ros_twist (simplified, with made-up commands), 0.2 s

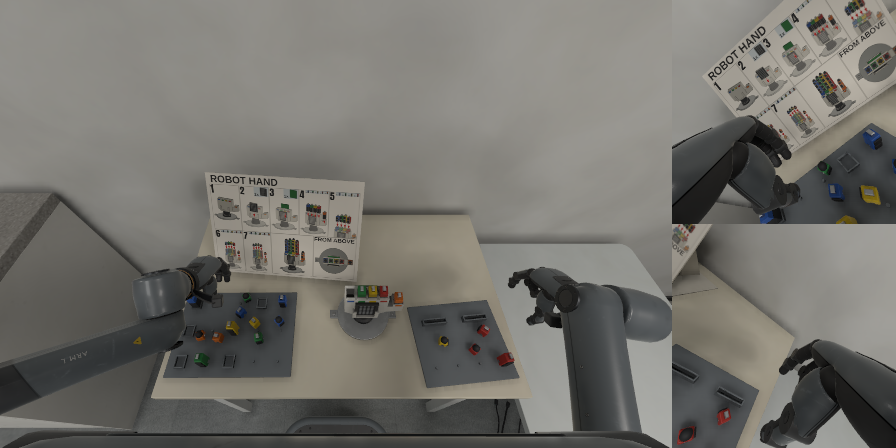R 390 -420 173, -1 1 -100, 100 -1 -1, 46, tips 17 4 124, 27 89 125, 6 44 74, -13 40 66. L 443 284 131, -1 0 -100, -100 3 1, 33, tips 17 -22 123, 26 -72 125, 6 -72 125, -13 -40 66. Base. Head 0 53. Camera 124 0 801, 61 0 -79, 0 -100 0

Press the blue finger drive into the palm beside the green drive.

right_twist: {linear: {x: 0.000, y: 0.000, z: 0.000}, angular: {x: 0.00, y: 0.00, z: 0.00}}
right_gripper: {position: 0.046}
right_thumb: {thumb_x: 0.000, thumb_y: 0.000, thumb_z: 0.000}
right_index: {index_x: 0.000, index_y: 0.000, index_z: 0.000}
right_middle: {middle_x: 0.000, middle_y: 0.000, middle_z: 0.000}
right_ring: {ring_x: 0.000, ring_y: 0.000, ring_z: 0.000}
left_twist: {linear: {x: 0.012, y: 0.265, z: -0.048}, angular: {x: 0.00, y: -0.03, z: -0.01}}
left_gripper: {position: 0.032}
left_thumb: {thumb_x: 0.000, thumb_y: 0.000, thumb_z: 0.000}
left_index: {index_x: 0.000, index_y: 0.000, index_z: 0.000}
left_middle: {middle_x: 0.000, middle_y: 0.000, middle_z: 0.000}
left_ring: {ring_x: 0.000, ring_y: 0.000, ring_z: 0.000}
cmd_vel: {linear: {x: 0.000, y: 0.000}, angular: {z: 0.00}}
head: {pan: 0.00, tilt: 0.00}
